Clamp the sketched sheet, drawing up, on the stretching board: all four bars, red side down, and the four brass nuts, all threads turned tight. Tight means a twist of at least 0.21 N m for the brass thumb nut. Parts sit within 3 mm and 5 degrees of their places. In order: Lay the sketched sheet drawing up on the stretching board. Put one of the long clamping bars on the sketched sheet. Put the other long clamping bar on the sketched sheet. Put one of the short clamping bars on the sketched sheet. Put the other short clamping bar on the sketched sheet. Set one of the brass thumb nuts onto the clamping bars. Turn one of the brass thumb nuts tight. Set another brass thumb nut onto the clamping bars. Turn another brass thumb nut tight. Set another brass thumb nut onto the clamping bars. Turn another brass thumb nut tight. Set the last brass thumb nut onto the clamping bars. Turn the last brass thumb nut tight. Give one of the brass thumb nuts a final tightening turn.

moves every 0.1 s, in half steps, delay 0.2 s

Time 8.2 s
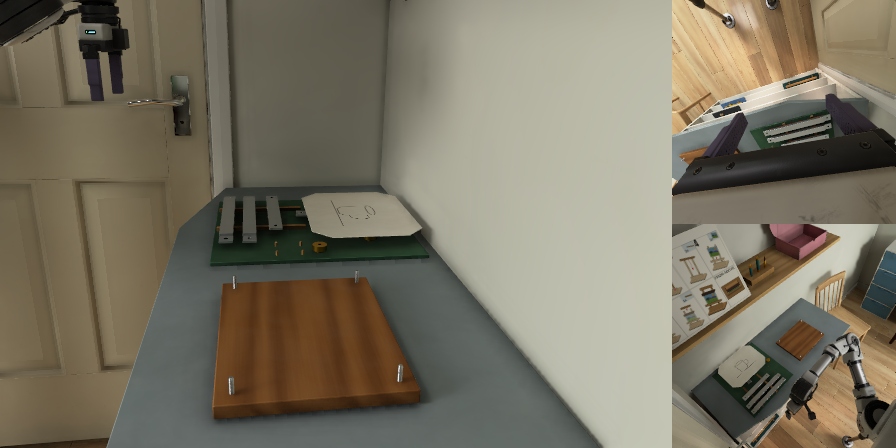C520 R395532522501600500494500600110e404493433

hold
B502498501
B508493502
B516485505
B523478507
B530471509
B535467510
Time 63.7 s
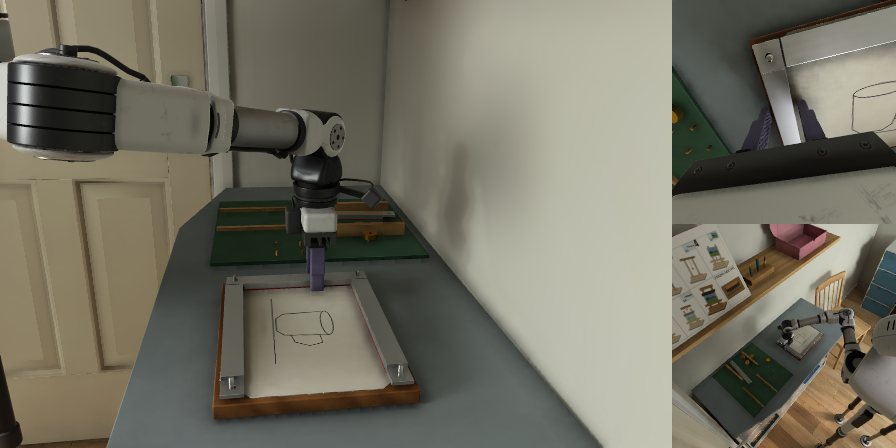C520 R498593447501600500515499401038e442517378

R498454532500470500500
R495472558501442502500
R495488583501418502500
R496494600502402499500
R494498607502394499500
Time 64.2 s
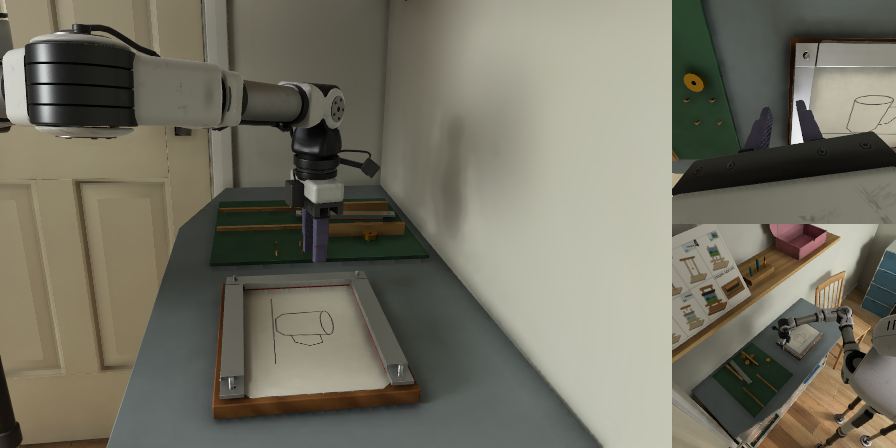C520 R497583459500600499553499415034e448513384

R494500607500392500500e551520576
R494500607500392500500e549520581
R495500609502392499500e544512585
R495498609502392499500
R494498607500392500500
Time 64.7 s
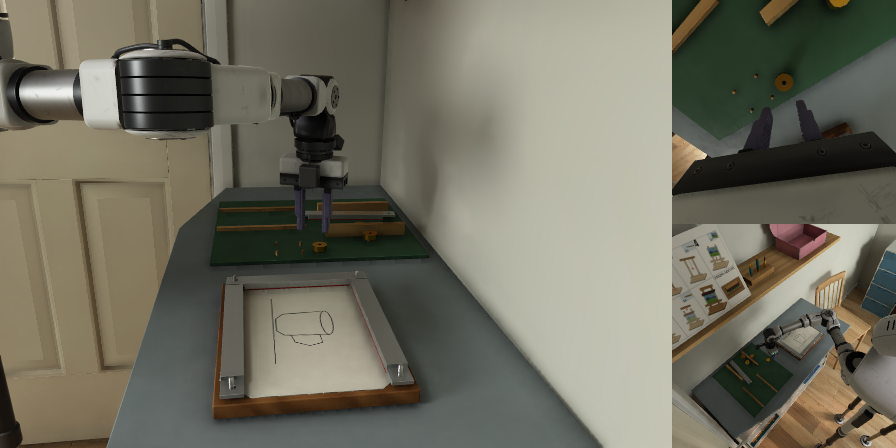C520 R496583488501600499600499499034e461517405

R494498607500392500500
R495500609502392499500
R495500609502392499500
R493500605500396500500
R496504592500408500500
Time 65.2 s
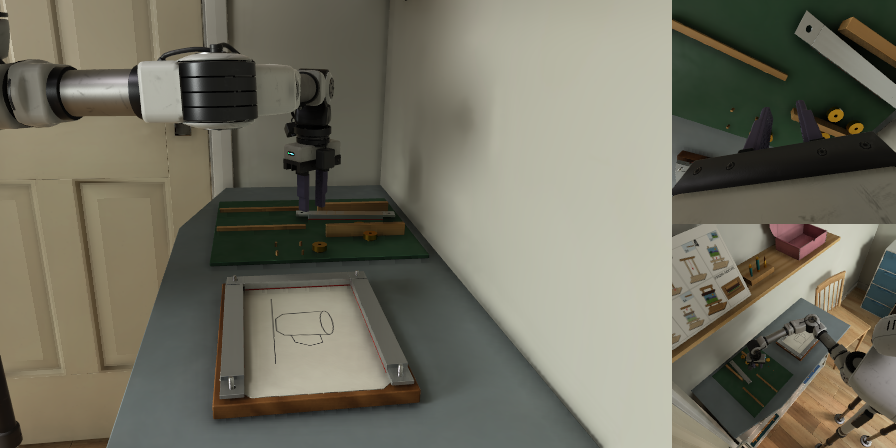C520 R494583518501600500553500585034e468519431

R496512573500426500500
R499522549500450500500
R500526527502470499500
R500518513502486499500
hold
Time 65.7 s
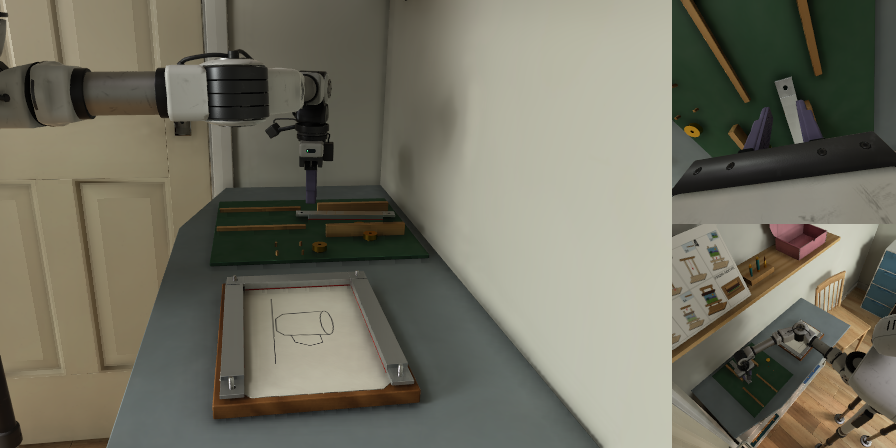C520 R493587535501600500496500600034e469522448

R500500500
hold
hold
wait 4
R494516500500502500504
R490532501500504500500
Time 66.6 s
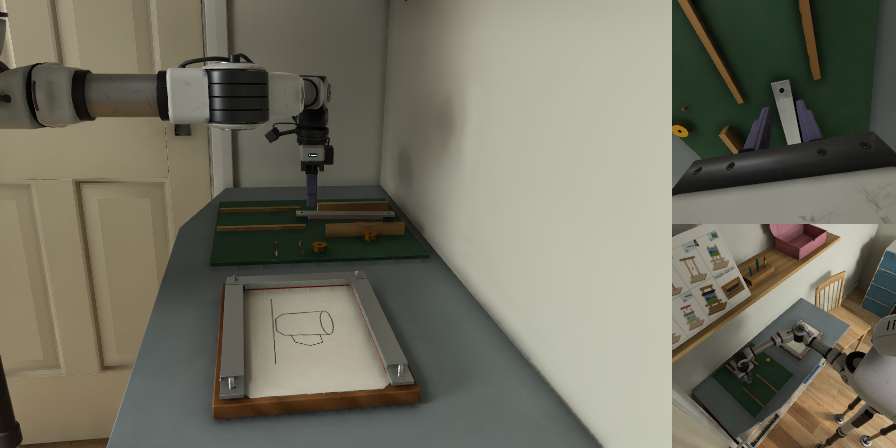C520 R493587536501600500494500600034e469522448

R494538502
R498532501
R500518500
R500506500
hold
